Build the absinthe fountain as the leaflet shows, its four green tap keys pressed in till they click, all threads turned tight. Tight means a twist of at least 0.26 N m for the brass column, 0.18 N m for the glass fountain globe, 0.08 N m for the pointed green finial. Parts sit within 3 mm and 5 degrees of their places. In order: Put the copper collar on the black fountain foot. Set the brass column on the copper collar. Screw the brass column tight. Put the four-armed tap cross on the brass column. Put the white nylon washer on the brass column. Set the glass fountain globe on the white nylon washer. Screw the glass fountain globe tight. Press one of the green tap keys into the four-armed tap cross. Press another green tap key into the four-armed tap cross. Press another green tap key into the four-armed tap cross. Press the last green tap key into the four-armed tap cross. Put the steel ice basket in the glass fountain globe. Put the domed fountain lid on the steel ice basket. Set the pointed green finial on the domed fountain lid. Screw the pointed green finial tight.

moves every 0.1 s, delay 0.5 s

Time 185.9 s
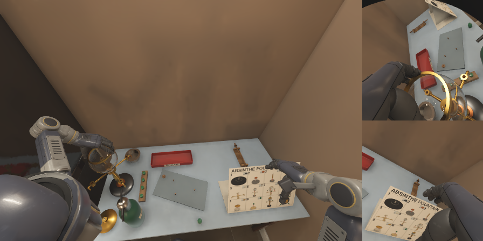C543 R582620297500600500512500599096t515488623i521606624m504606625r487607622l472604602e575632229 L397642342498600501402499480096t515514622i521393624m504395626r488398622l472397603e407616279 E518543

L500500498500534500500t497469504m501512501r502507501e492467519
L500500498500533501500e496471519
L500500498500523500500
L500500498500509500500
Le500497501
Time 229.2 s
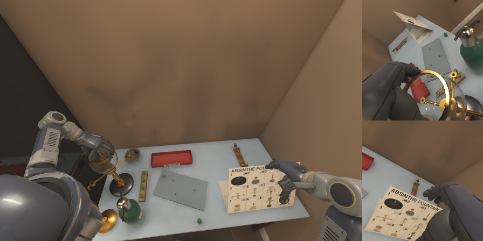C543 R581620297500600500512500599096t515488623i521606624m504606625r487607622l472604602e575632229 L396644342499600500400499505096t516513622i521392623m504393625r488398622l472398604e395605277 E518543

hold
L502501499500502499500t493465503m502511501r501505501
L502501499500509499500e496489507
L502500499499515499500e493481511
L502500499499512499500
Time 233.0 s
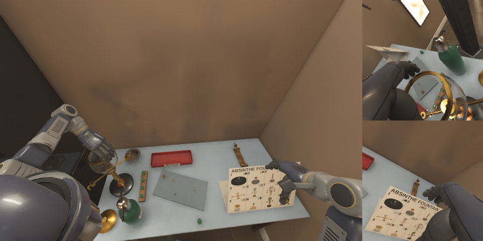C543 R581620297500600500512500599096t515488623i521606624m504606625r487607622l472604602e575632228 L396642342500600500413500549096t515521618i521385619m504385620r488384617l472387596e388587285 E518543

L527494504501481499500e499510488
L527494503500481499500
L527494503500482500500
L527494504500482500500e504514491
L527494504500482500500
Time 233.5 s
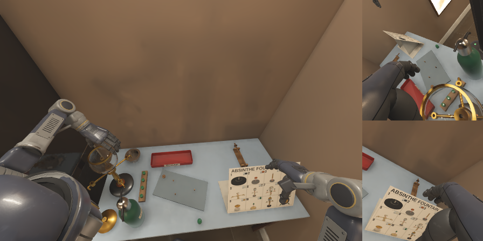C543 R581620297500600500512500599096t515488623i521606624m504606625r487607622l472604602e575632228 L406634344499600500403499525096t515521618i521385619m504385620r488384617l472387596e385585280 E518543

L526495503500482500500
L527496503500481500500
L527496504501481500500
L527496504501482499500
L527497503500482499500e501503499
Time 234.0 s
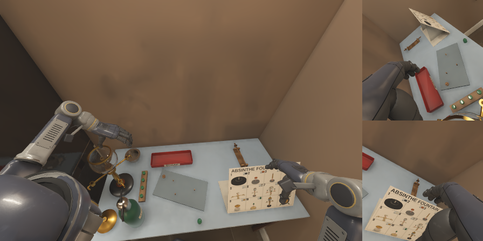C543 R581620297500600500512500599096t515488623i521606624m504606625r487607622l472604602e575632228 L421631347500600500401500489096t515521618i521385619m504385620r488384617l472387596e385591273 E518543

L527498503500482500500
L527500504500482500500
L527502504500482499500
L526505503500481500500
L525508503500481500500
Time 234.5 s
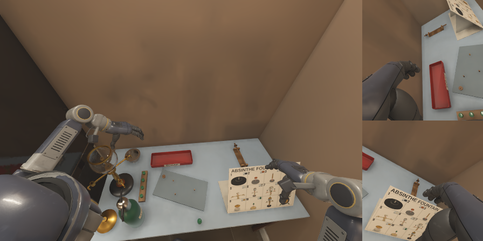C543 R581620297500600500512500599096t515488623i521606624m504606625r487607622l472604602e575632228 L434629349500600500409500458096t515521618i521385619m504385620r488384617l472387596e387596270 E518543

L522513502501482500500
L515519501501482500500
L509517500500486500500
L503508499500493500500
hold
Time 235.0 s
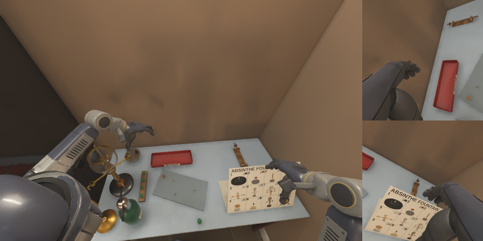C543 R581620297500600500512500599096t515488623i521606624m504606625r487607622l472604602e575632229 L450631352500600499432499427096t515521618i521385619m504385620r488384617l472387596e388598272 E518543

hold
hold
hold
hold
B503494500
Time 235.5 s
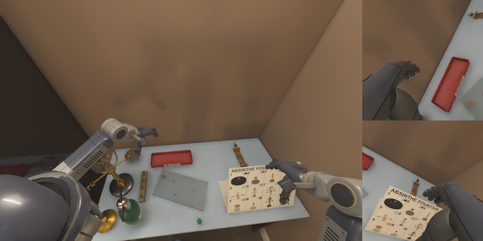C543 R581620297500600500512500599096t515488623i521606624m504606625r487607622l472604602e575632228 L456638353500600500451500413096t515521618i521385619m504385620r488384617l472387596e393605273 E518543

B507482500
B512470499
B517460499
B521452499
B522446499
B523444498
B523445498
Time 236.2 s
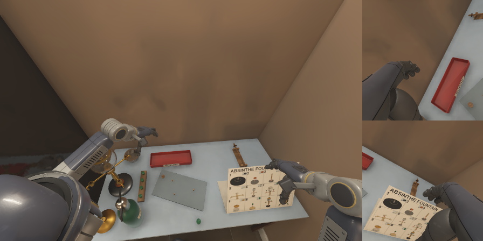C543 R582619297501600500512500599096t515488623i521606624m504606625r487607622l472604602e578632229 L457638353500600500451500413096t515521618i521385619m504385620r488384617l472387596e396605273 E518543

B522449499
B519455499
B515463499
B511474499
L496500499 B506486500
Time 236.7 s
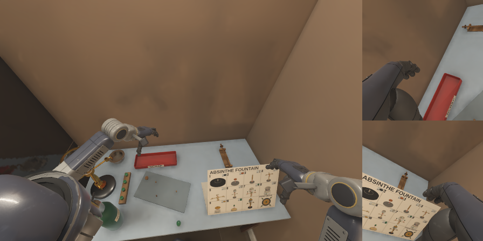C543 R582620297500600500512500599096t515488623i521606624m504606625r487607622l472604602e574632228 L456638353500600500451500413096t515521618i521385619m504385620r488384617l472387596e392605273 E518543

hold
hold
hold
hold
hold
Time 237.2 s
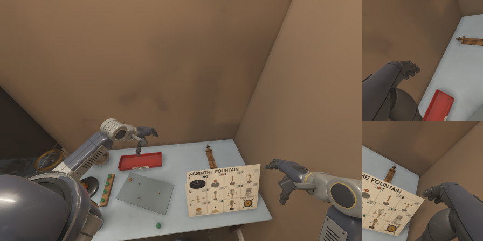C543 R581620297499600500512500599096t515488623i521606624m504606625r487607622l472604602e573632228 L455638353499600500451500413096t515521618i521385619m504385620r488384617l472387596e391605272 E518543

hold
hold
hold
hold
hold
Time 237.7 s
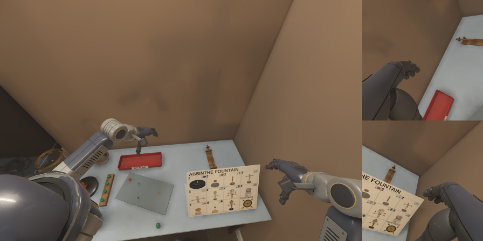C543 R582619297500600500512500599096t515488623i521606624m504606625r487607622l472604602e577632229 L456638353500600500451500413096t515521618i521385619m504385620r488384617l472387596e395605273 E518543

R500501499 L500501499
R501508499e501508500 L501507499e500508501
R501517499e501517501 L501516499e500517501
R501522499e500522500 L501521499e500522501
R500522499e499521499 L500521499e501521500
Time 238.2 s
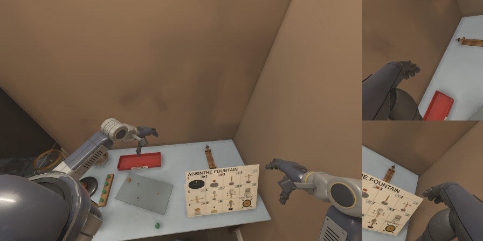C543 R581620297500600500512500599096t515488623i521606624m504606625r487607622l472604602e575632229 L456638353500600500451500413096t515521618i521385619m504385620r488384617l472387596e393605273 E518543

R500519498e500520500 L500519499e500520501
R500513498e504516503 L500513498e499515502
L500505498
hold
hold
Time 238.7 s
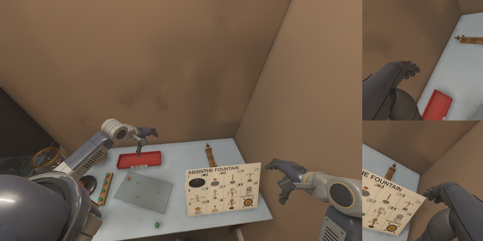C543 R581620297500600500512500599096t515488623i521606624m504606625r487607622l472604602e574632228 L456638353500600500451500413096t515521618i521385619m504385620r488384617l472387596e393605273 E518543

hold
hold
hold
Lt500499501i500502502r500503500
Lt500496503i501504504m501503502r499523502l501510506
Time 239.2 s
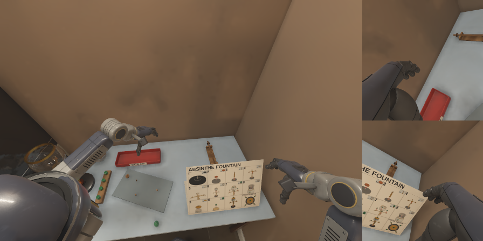C543 R581619297500600500512500599096t515488623i521606624m504606625r487607622l472604602e575632229 L456638353500600500451500413096t515521618i521385619m504385620r488384617l472387596e393605273 E518543

Lt500492505i502507505m501506504r500562487l504544509
Lt500492504i502508504m502508504r502567462l507568487
Lm501506503r503545449l506557458
Li501502501l504526458
Ll501504478
Lr500500496
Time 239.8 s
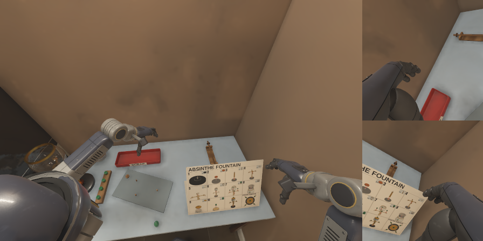C543 R581620297500600500512500599096t515488623i521606624m504606625r487607622l472604602e575632229 L456638353500600500451500413096t515519620i522387621m505386621r487401619l472395601e393605273 E518543

L497502501500498500500t500495501i500505501m500505500l501500496
L486511507500493500500t500488501i500512501m500512500l500500497
L475519513500487500500t500488501i500513501m500512500
L468524516500483500500t500487500i500511500m500512500
L466526516500482500500t500488500i500511500m500512500
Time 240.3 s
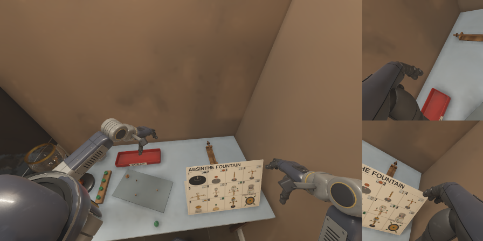C543 R581620297500600500512500599096t515488623i521606624m504606625r487607622l472604602e575632229 L456638353500600500451500413096t515512623i524394624m506393625r490460567l479461563e393605273 E518543

L466526516501482500500t500487500i500511500m500512500
L465527515501482501500t500487500i500511500m500512500e507509496
L464527513500482501500t500499500i500499500m500501500e507508497
L464527510500481500500t501491499i500504499m500504499r500500499l500500498e509510497
L465527507501481500500t500498500i500505500m500504500r500500499l501500500e510510497
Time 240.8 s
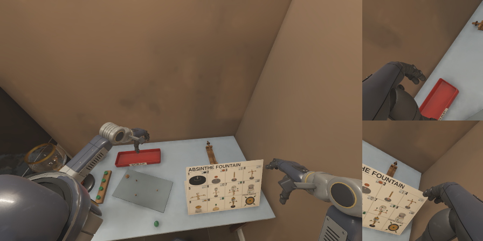C543 R581620297500600500512500599096t515488623i521606624m504606625r487607622l472604602e575632229 L444647360500600499471499404072t515496624i524410626m506409625r490460566l478461560e395609270 E518543

L464528504501482501500t500497500i500505500r501500500
L463528502500482501500i500501500m500501500r500500501
L463528499500482500500t501486498i499506499m500505499r500500499l500499499
L464528495501482500500t500499500i500502500m500502500r499500500l500499500
L464528492501482501500t500492498i500506499m500505499r500500499l500500499
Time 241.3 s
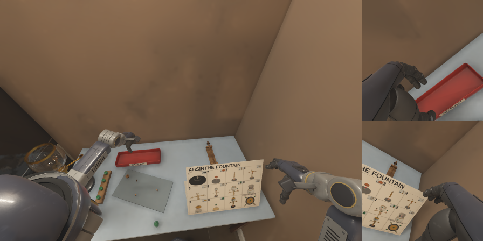C543 R581620297500600500512500599096t515488623i521606624m504606625r487607622l472604602e575632229 L424663367500600499506499400047t515483624i524421625m506420625r490460566l478461559e400614267 E518543

L464527490500482501500t499506501i501498501m500499501r500500501l500500501e507506499
L465527487500482500500e505504500
L465526485500482500500i500497500
L466526483500482501500
L467525482500482501500
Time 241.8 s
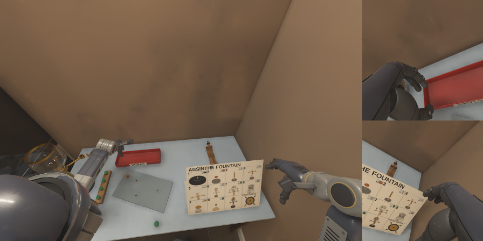C543 R581620297500600500512500599096t515488623i521606624m504606625r487607622l472604602e575632229 L404679368500600500540500409035t515476624i523427625m506426625r490460566l479460559e406620265 E518543

L468524482500482501500
L472521484501485501500
L478517486501488500500
L488508492500493500500
hold
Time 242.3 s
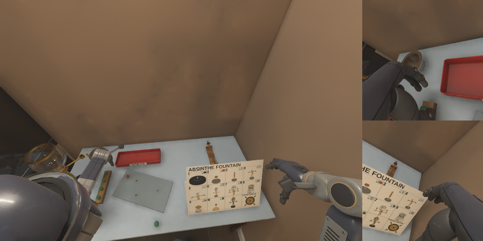C543 R582620297500600500512500599096t515488623i521606624m504606625r487607622l472604602e575632229 L384695360500600500569499428040t514480624i524426625m506426626r490460566l479461560e410623265 E518543

hold
hold
hold
L500501499t501498500m500501500
L500512499t501494500i500504500m500505500
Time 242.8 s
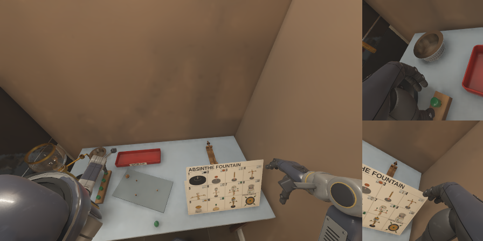C543 R582620297500600500512500599096t515488623i521606624m504606625r487607622l472604602e575632229 L372704354500600500583500445040t514481624i524426625m506426626r490460566l479461560e412623267 E518543

L500522499
L500523498t500495500i500504501m500505500
L500519498t500496500i500504501m500506500
L501513499t500496500i500505500m500505500
L501508499t500496500i500507500m500506500
Lt500496500i500507500m500506500
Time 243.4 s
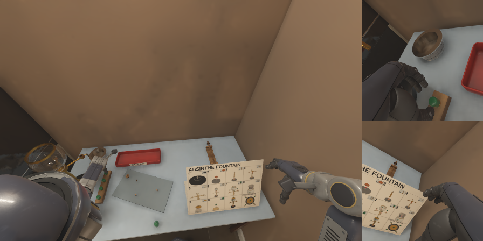C543 R582620297500600500512500599096t515488623i521606624m504606625r487607622l472604602e575632229 L372707354500600500583500445034t515477624i524428625m506428626r490460566l479461560e412623269 E518543

Lt499496500i500506500m500506500
L500499499t499496500i500507500m500506500
Lt500500499i500507499m500500499
Lt500497499i500502499m500502499
Lt501485496i499505498m500507497r500500498l500500498
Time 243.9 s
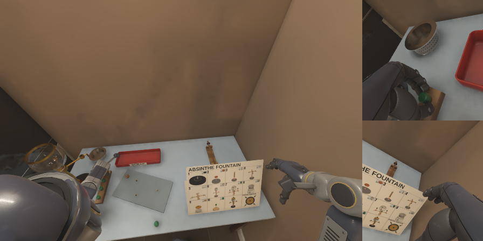C543 R582620297500600500512500599096t515488623i521606624m504606625r487607622l472604602e575632229 L372716354500600500583500445020t516471624i524436626m506437626r490460566l479461560e414622275 E518543

Lt502476493i498508497m500511496r500500497
Li498509496m500511495r500500497l501500497
Li498510496r500500497
Lm499512495r500500497l501499497
Lr500500497 E502500
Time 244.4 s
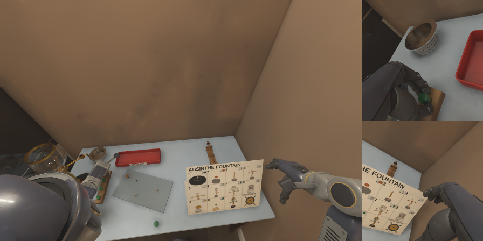C543 R581620297500600500512500599096t515488623i521606624m504606625r487607622l472604602e575632229 L372716354500600500583500445015t515471625i524442626m506440626r490460566l479461560e414622275 E518543

Lr500500497l500500498 E517502
Lr500500497l500500498 E545504
E578507
Lr500499498l500499498 E607510
E626511
